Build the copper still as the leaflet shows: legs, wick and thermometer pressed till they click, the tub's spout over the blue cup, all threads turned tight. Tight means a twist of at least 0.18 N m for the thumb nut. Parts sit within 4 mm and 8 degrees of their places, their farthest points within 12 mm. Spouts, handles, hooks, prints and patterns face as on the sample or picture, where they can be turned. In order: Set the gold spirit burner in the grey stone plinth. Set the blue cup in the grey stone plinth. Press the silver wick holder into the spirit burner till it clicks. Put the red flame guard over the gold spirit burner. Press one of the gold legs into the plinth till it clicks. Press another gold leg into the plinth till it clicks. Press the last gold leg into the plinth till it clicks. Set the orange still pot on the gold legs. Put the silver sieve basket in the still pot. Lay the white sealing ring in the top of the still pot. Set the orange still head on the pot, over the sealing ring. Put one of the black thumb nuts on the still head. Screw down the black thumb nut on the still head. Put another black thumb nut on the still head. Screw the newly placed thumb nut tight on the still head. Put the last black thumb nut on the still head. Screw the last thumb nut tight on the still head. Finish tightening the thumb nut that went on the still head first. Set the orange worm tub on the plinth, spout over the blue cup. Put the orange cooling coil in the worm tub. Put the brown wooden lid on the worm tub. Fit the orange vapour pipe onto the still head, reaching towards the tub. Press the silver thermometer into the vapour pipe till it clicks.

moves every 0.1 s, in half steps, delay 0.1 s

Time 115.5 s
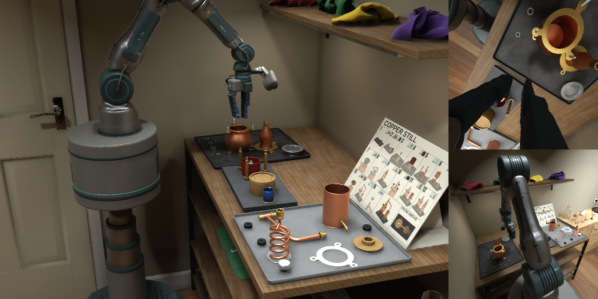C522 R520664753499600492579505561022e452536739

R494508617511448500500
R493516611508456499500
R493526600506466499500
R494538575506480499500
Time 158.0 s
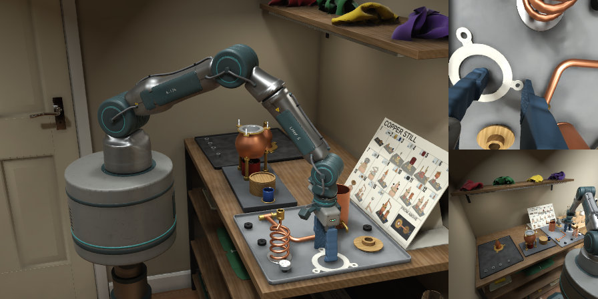C522 R572711577497599510476489597062e511579597

R499498498519500503500
R497500499521500503491
R499500498522500505500
R497500499522500505500
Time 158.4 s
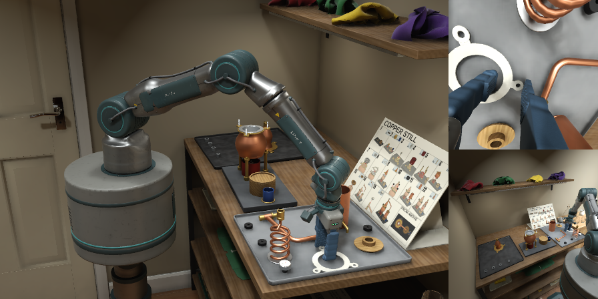C522 R572709577494597522477477595048e511583593

R497504499514500502485
R497506499509500500500
hold
hold
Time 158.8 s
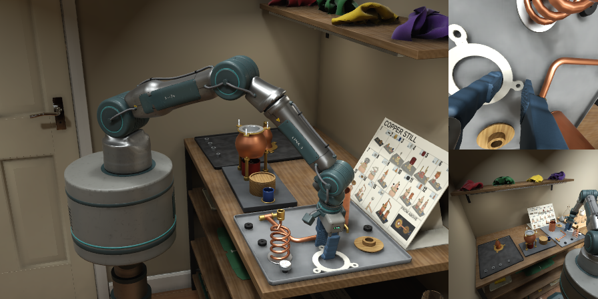C522 R572709577493596528477471593039e511585591

R498506501502500499493
hold
R498502501503500501504
R496496502
R496490502
R495484504500500500500
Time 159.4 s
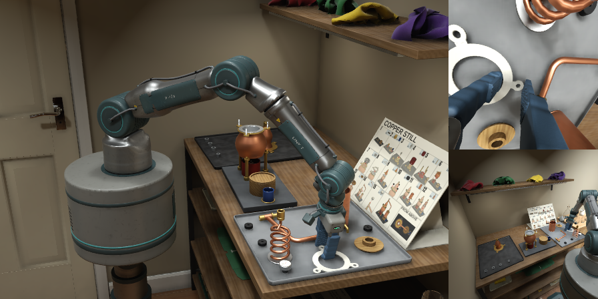C522 R572709577493596528478471593039e511585591

R495478509497500497500
R495474513492500497500
R495480513
R497488508496500500500
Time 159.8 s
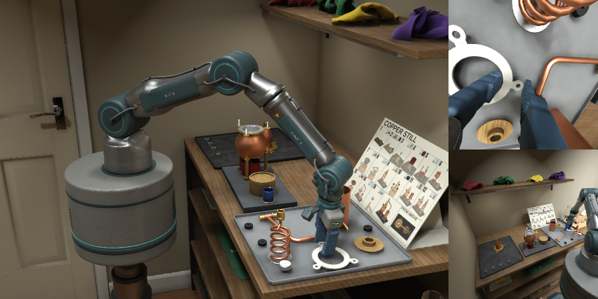C522 R571706578494596527477473594039e510581592

hold
hold
R498486501
R496472502
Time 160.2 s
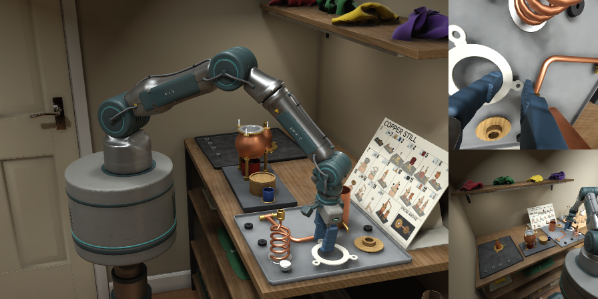C522 R571704579494597525477474594039e509579594

R493450510
R490432522500498500500
R482418543500496500500
R474414564500492500500
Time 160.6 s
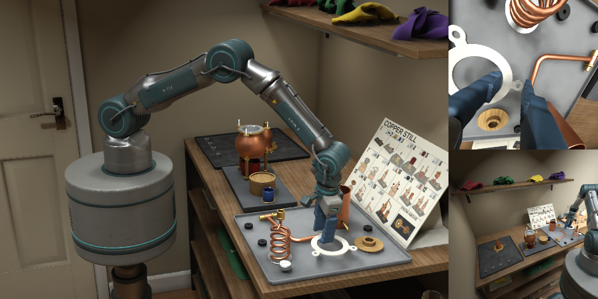C522 R570694582494597525477475594039e505569597

R468418580500490500500
R466428590500488500500
R462438596500488500500
R461446599498488501500
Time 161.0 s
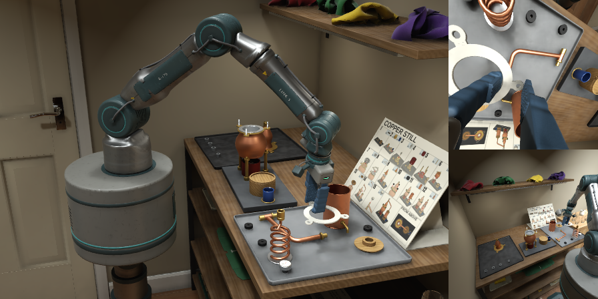C522 R564678598493597523470476592039e497553609

R460450601498486501500
R459456604500486500500
R458458607500486500500
R458462607500488500500
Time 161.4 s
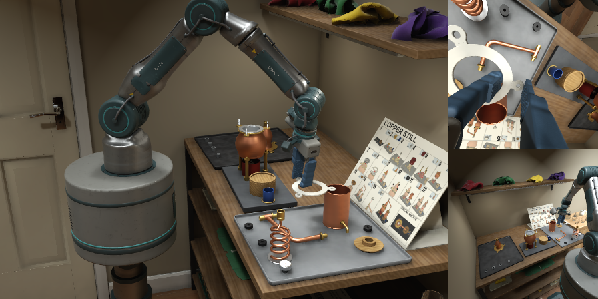C522 R556669619491597521461477589039e489543621

R459464609501488502500
R459468609503486501500
R459468609502486499500
R457470608500488500500
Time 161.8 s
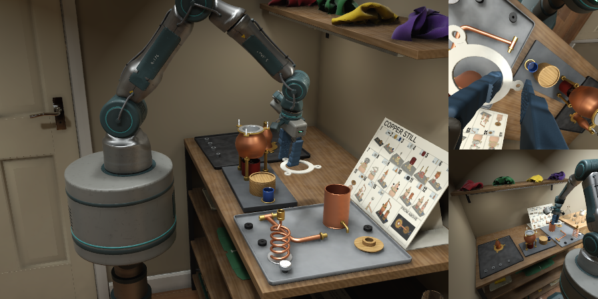C522 R548662641489597520453477585039e481536632

R457470609500488500500
R459472609500486500500
R459472609501486502500
R457474609501486502500
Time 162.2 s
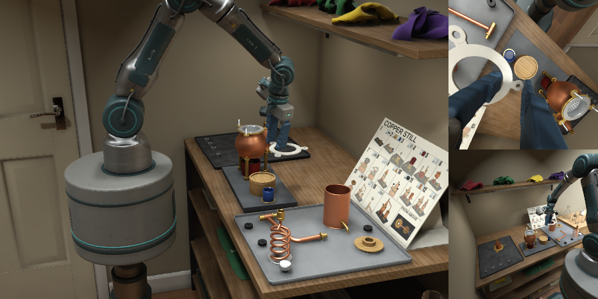C522 R539656663488598518445479581039e473533641

R457474609502488499500
R457474609502488499500
R459476609503488501500
R460478606501490502500
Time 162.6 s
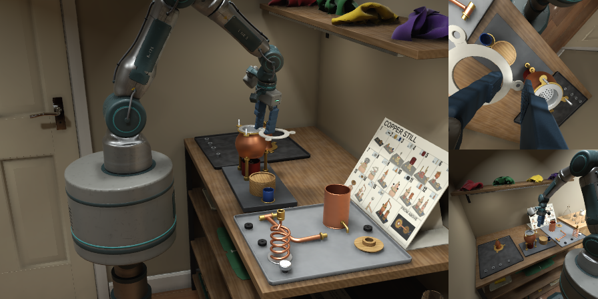C522 R531651685487598516438479575039e468531649

R461484599501492502500
R465488588
R473498567
R484506547
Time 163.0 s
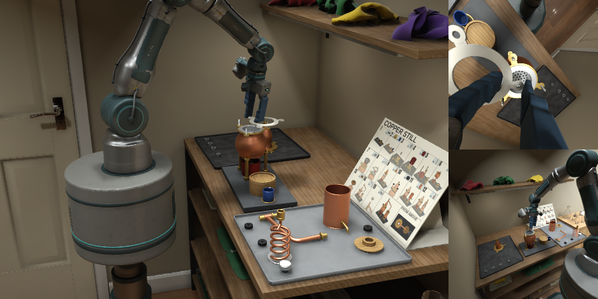C522 R523649705485598515434479573039e465531656

R493512523
R498514505
R498510496
hold
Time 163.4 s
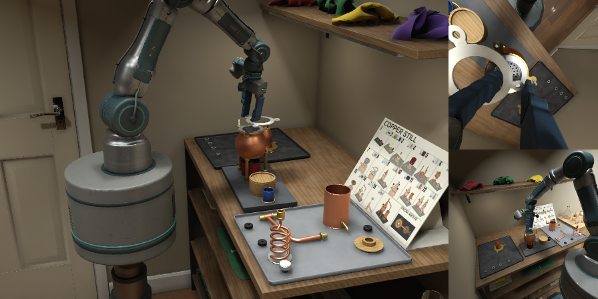C522 R522652710485598516435478572039e467533658

hold
hold
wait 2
R500498496
hold
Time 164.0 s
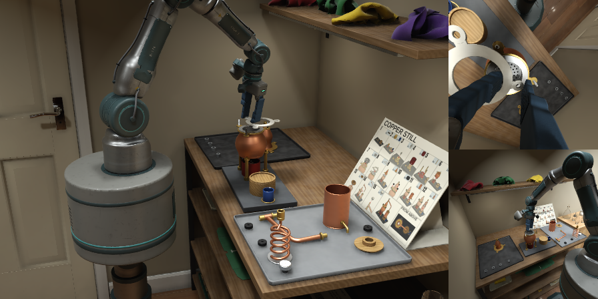C522 R522652709485598516435478572039e467533658

hold
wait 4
R493498503
R487498510
R477498521501498497500
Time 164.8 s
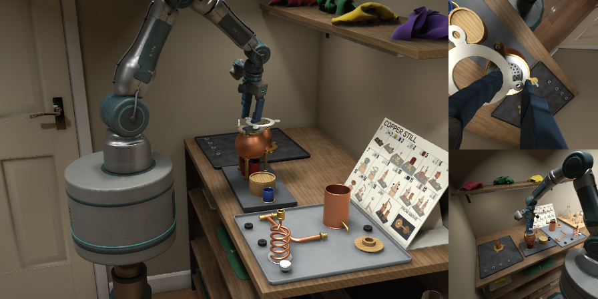C522 R522652710485598516435478572039e466533659

R469498529
R467500533
R471502528502500499500
R480504518
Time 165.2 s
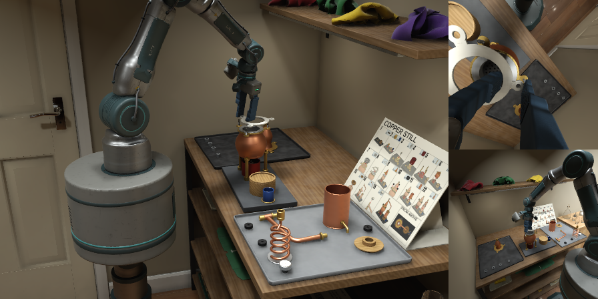C522 R517653715486598516434479572039e464532660

R488506508
hold
hold
hold
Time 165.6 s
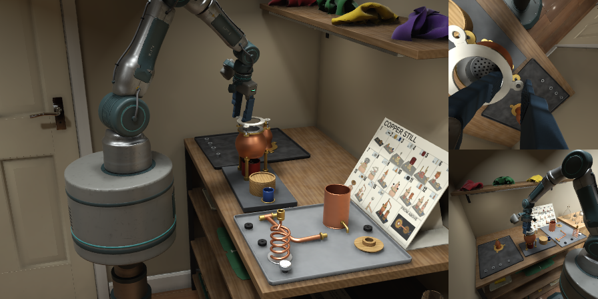C522 R514654718486598517434478572039e463532661

hold
R499498498
R498502496
R498506496
R498508496
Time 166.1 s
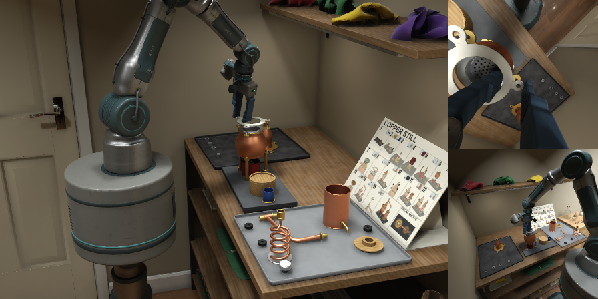C522 R514655718486598517434478572039e464532662

R499508498
R499508498
R497508497
R497508497
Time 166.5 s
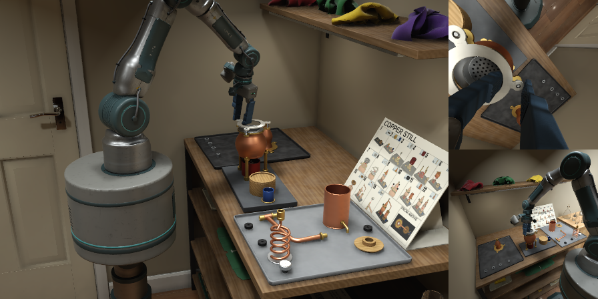C522 R514657718486598517434478572039e465533663

R499510498
R499510498
R499510498
R498508496
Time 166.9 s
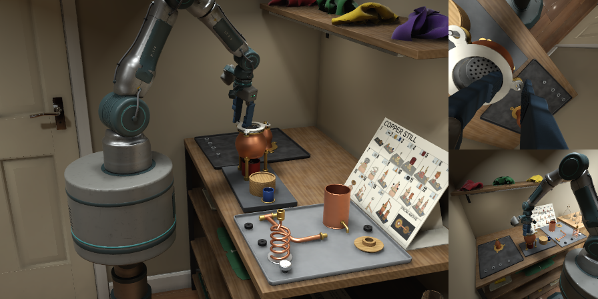C522 R514660718487598516434479572039e466534663

R497496497
hold
hold
hold
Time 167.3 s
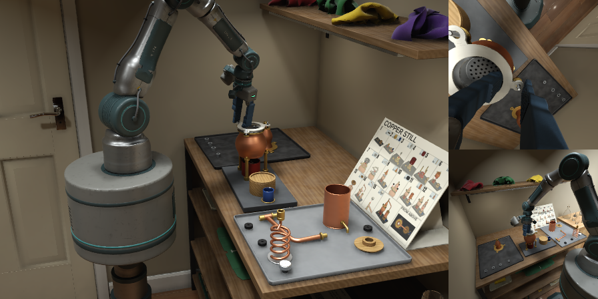C522 R514659718486598517434478572039e466534663

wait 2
R499498498500500500510
R499498498500500500506
hold
R498496496
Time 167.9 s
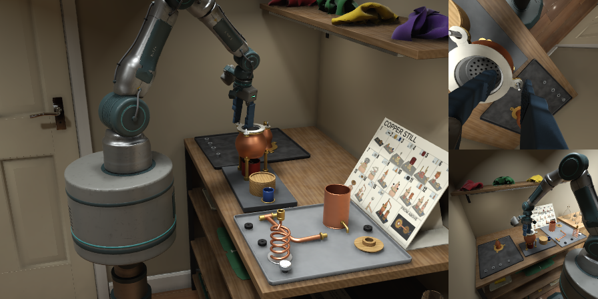C522 R514660718486598517434478572045e466534663

hold
hold
hold
R496492500
R495484502
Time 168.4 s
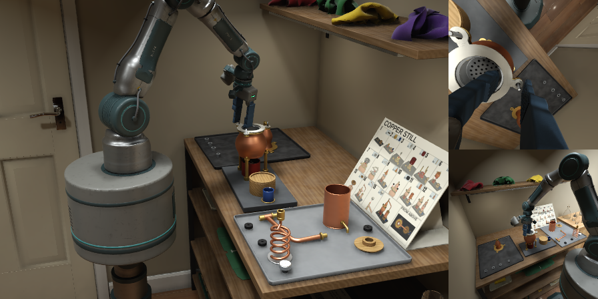C522 R514659718486598517434478572045e466534663

R495474504
R499470507502498499500
R510474526501498497500
R519482551501498497531
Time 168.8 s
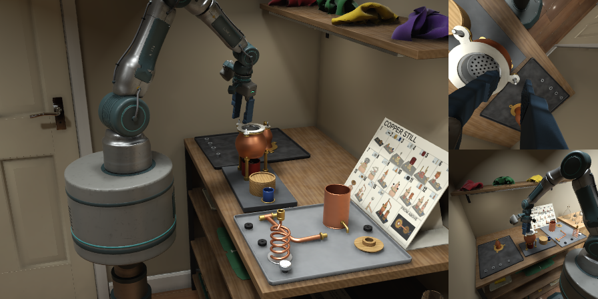C522 R514654721487598517433479571045e464533663

R527492580504496494500
R535498596505492491500
R537500606507490486500
R539502610508488483500
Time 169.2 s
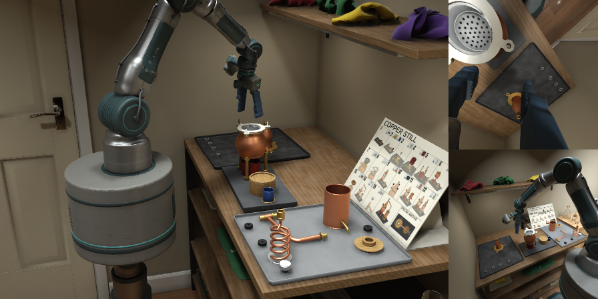C522 R522654740492598518428481567076e468539673

R539504610508488483500
R541504609508488483500
R541506609508490483500
R538508608508490483500
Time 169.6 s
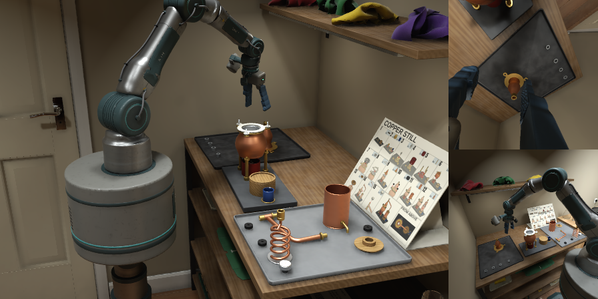C522 R530655763501598522421487560076e472549685

R540512607508488483500
R540516607508488483500
R540522607508488483500
R536528604505490482500
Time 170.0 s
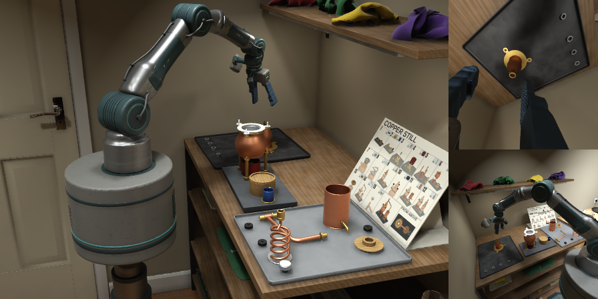C522 R537659783508596526416493554076e476560695

R535540596506490484500
R532552584505492487500
R523560555
R512558532504498494500
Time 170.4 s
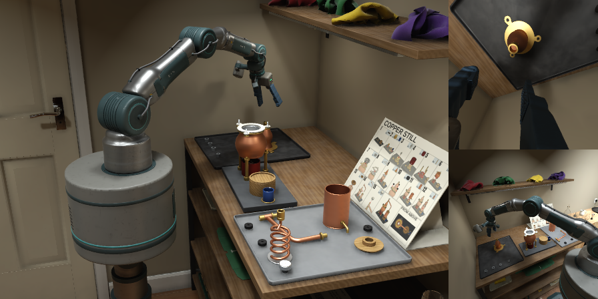C522 R544668803515595528412500548076e479580708

R505542511
R500526500
hold
R498502496
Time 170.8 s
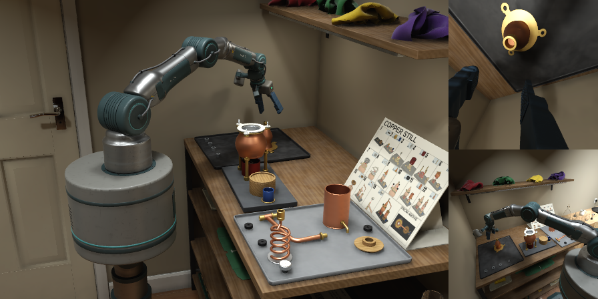C522 R545677805517594529412501548076e481590711

hold
R498498496
hold
hold
R498496495
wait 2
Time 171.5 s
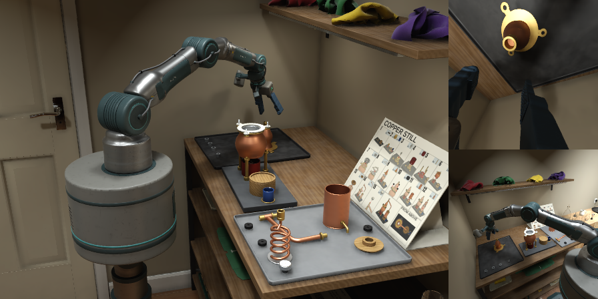C522 R545677805517594530412501548076e481589711

hold
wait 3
R496486491498498501500
R493478484493494503500
R487476466481484506500
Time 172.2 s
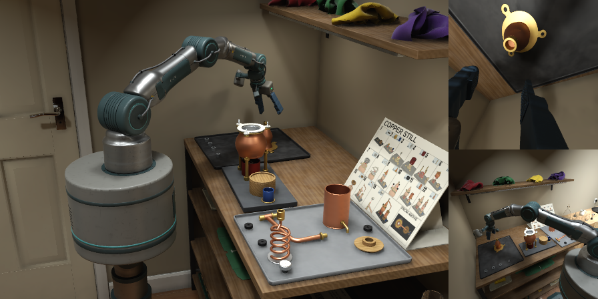C522 R545675804515595528411501546076e481589711

R481482447469472510500
R477490434464466512500
R475498430465466514500
R479510444473474512500
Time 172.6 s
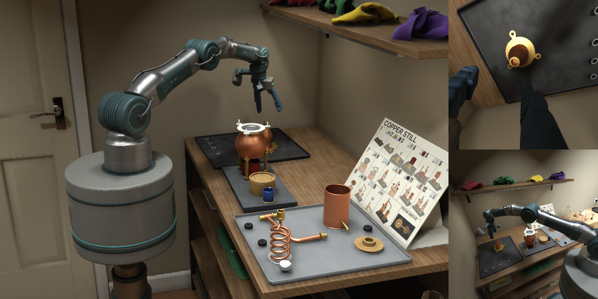C522 R542673794506599510404502529076e482592711

R484520459482484508500
R489522476491492504500
R494518487
R498510495
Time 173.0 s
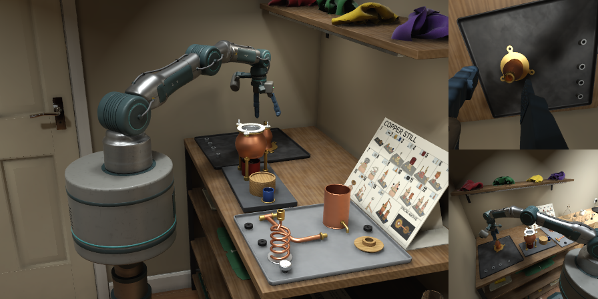C522 R539677788500600500402500518076e483597712

hold
hold
hold
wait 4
R494506496
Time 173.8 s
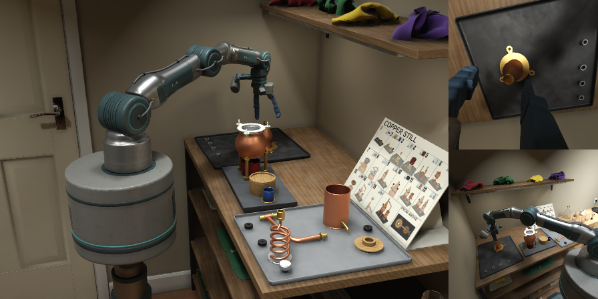C522 R539679788500600500402500518076e483598712

R489520496
R489542496
R496558495502500499500
R500570496
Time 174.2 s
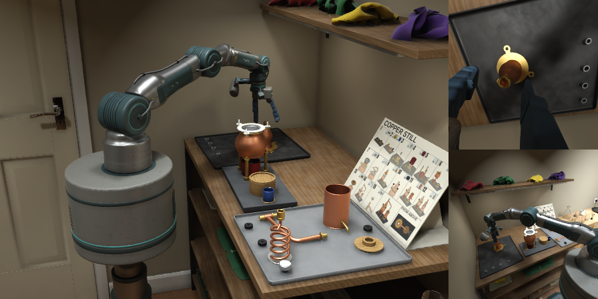C522 R538687788500600500402500518076e483600713

R500568496
R498556496
R499542498
R500528496
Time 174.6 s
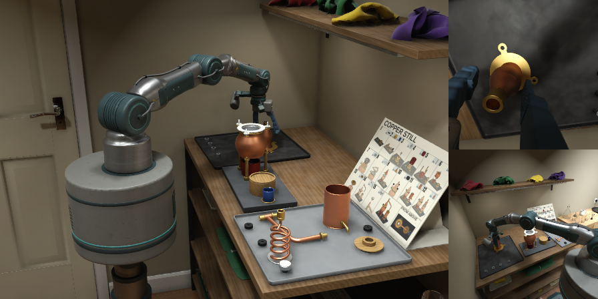C522 R539700788500600500402500518076e484608714

R502518495
R502508495
hold
hold
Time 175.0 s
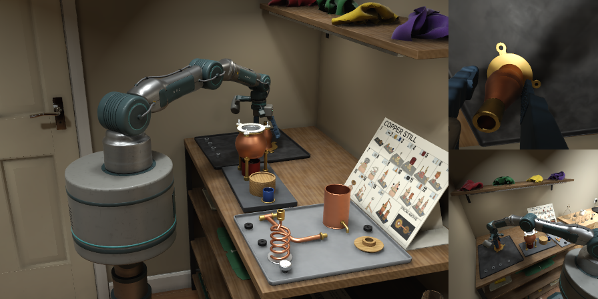C522 R539703788500600500402500518076e485610714

R497496497500500500472
hold
hold
R498496495
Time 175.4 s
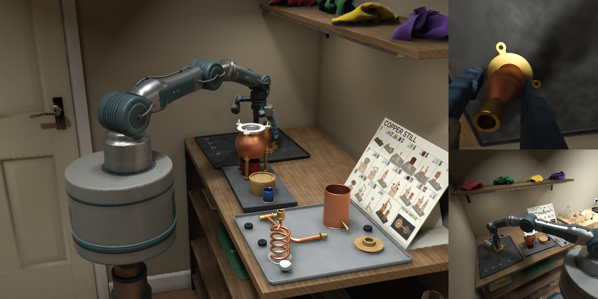C522 R539703788500600500402500518058e485611714

hold
hold
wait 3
R498488495
R498478495
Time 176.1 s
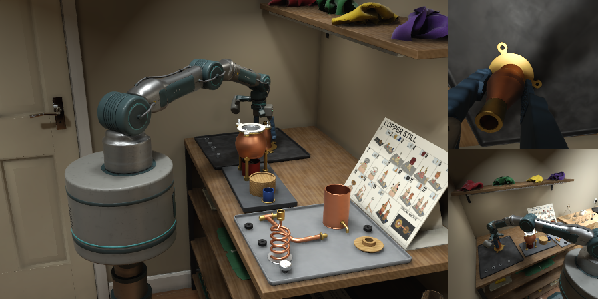C522 R539703788500600500402500518058e485610714

R498460495
R497444493500502500500
R495422485500506500500
R493406475499510498500
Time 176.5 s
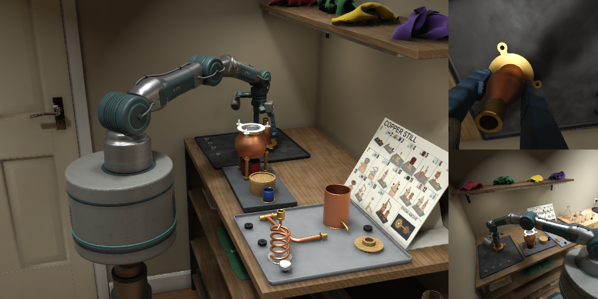C522 R539695787499600500402499519058e484602713

R491396460501514497500
R487398447500518500500
R485404434500522500500
R485410428498522501500
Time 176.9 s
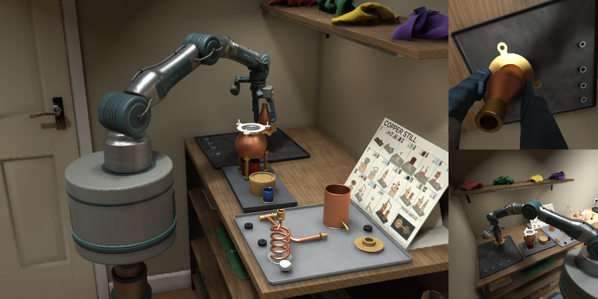C522 R538675779500600501405500530058e481578705

R484416422498522501500
R484422415498522501500
R481428410500522500500
R480430408500522500500
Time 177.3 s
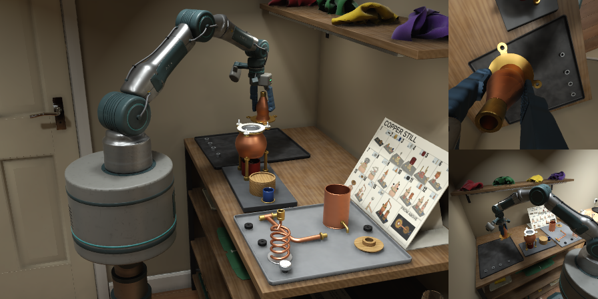C522 R535660763500600501411500545058e476557692

R481434405498524501500
R480438403498524501500
R480442402497522499500
R480444402497522499500
